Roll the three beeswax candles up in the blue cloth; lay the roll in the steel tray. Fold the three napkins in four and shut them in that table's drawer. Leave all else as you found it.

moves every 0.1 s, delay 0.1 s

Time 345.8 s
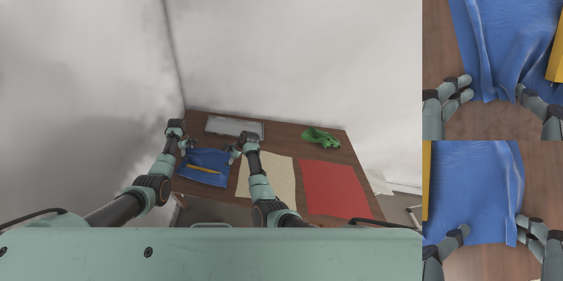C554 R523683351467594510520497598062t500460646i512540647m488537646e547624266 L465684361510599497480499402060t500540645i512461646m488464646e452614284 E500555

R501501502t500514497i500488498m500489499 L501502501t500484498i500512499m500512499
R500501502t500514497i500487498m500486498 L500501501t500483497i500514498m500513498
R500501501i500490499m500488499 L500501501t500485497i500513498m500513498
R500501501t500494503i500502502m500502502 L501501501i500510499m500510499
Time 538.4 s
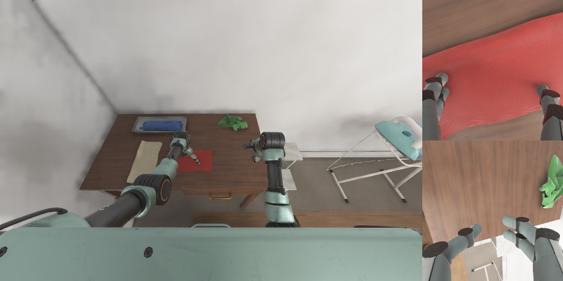C555 R556662347499594535500465594030t500475645i512523647m488523646e555630250 L462702357500600500594500466126t500576645i512426647m488426646e452615284 E500555

L500503499
L500504499
L499503500
L499503499
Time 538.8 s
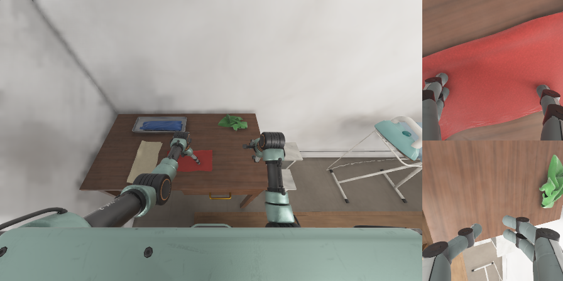C554 R556662347499594535500465594030t500475645i512523647m488523646e555630250 L462703358500600500594500466126t500576645i512426647m488426646e452615285 E500555

L500504499t500499501
hold
L500503499
L499503499500505500500t500498501
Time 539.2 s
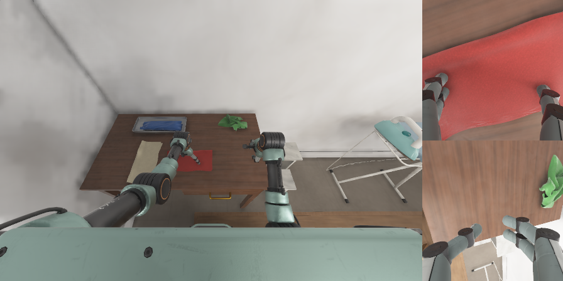C554 R556662347499594535500465594030t500475645i512523647m488523646e555630250 L462703358500600500594500466126t500576645i512426647m488426646e452615285 E500555

L499503499500511500500m500501501
L499503498500513500500
L499504497500513501500
L499504497500513501500
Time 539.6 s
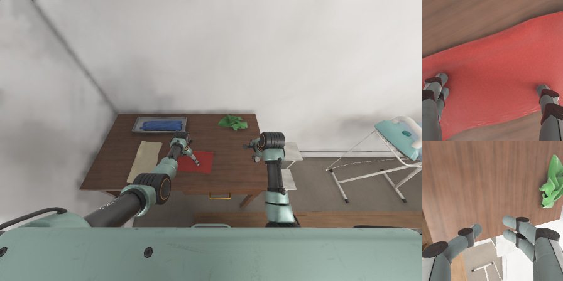C554 R556662347499594535500465594030t500475645i512523647m488523646e555630250 L462703358499600501586501449126t500576645i512426647m488426647e452615285 E500555

L499503497500513500500t500497500
L498504497500512500500t500497501
L498504497500511500500
L498504497500511500500
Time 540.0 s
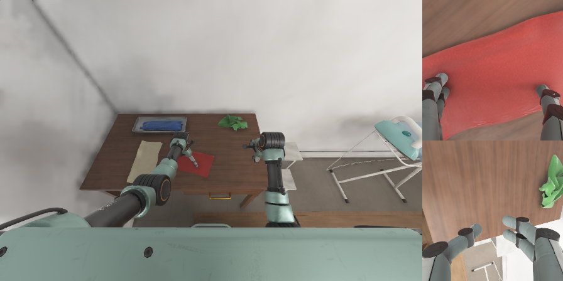C554 R556662347499594535500465594030t500475645i512523647m488523646e555630250 L461703357500600501576501435126t500575645i512426647m488426647e452615284 E500555

L498504497500511501500
L498504496500511501500m500502500
L497504496500511500500
L497504496500510500500
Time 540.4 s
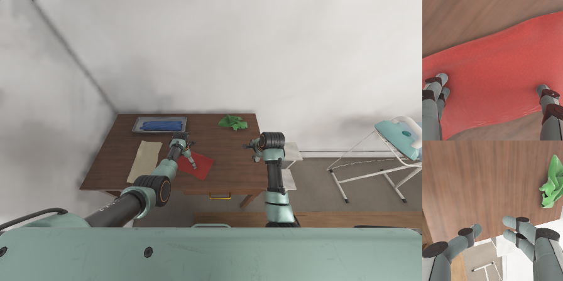C554 R555662347499594535500465594030t500475645i512523647m488523646e555630250 L460703357500600501565501424126t500575645i512426647m488427647e452616283 E500555

L497503496500510501500
L497504496500510501500t500497501
L497504497500510500500
L497504497500510500500
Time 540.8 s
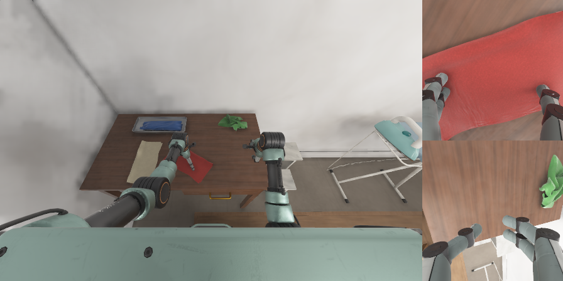C554 R556662347499594535500465594030t500475645i512523647m488523646e555630250 L460703356500600501555500417126t500575645i512426647m488427647e451617282 E500555

L497504497500510501500m500500501
L496503497500510501500m500500501
L495504497501511500500m500500501
L494504497501512500500m500501500
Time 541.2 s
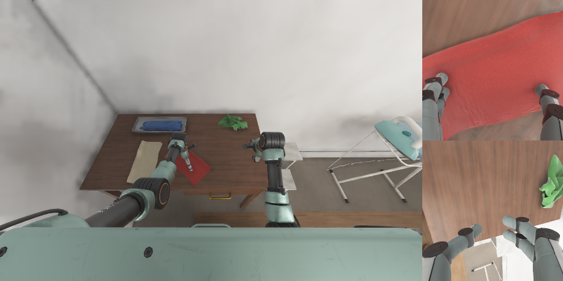C554 R555662347499594535500465594030t500475645i512523647m488523646e555630250 L459703356500600501542501409126t500575645i512426647m488426647e451617281 E500555

L493504497500513501500t500498501
L492504497500512501500
L492504497500512500500t500498501
L491504497500513500500
